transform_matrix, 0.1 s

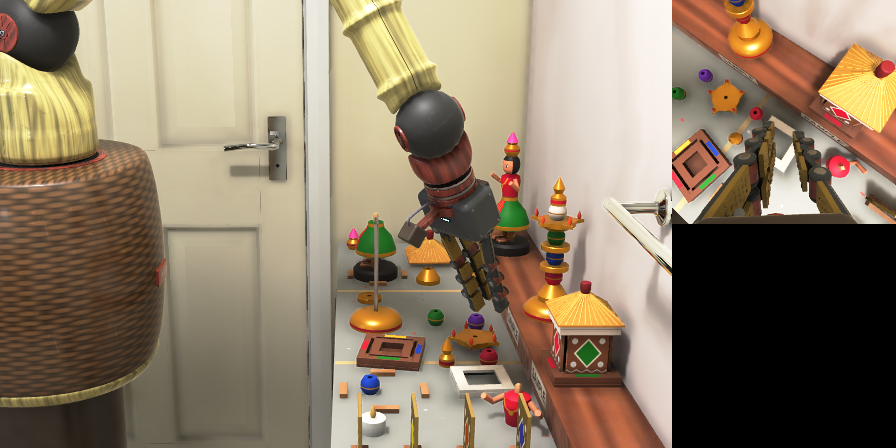R 691 -185 144, 33 29 -90, 64 -77 -1, 21. Camera 517 -1379 591, -3 96 -28, 100 3 -1
matrix: 0.691 0.641 0.334 0.691 0.571 -0.767 0.293 -0.185 0.444 -0.012 -0.896 0.144; gripper: 0.021

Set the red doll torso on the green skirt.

matrix: 0.628 0.712 0.314 0.706 0.632 -0.702 0.329 -0.236 0.455 -0.008 -0.891 0.130
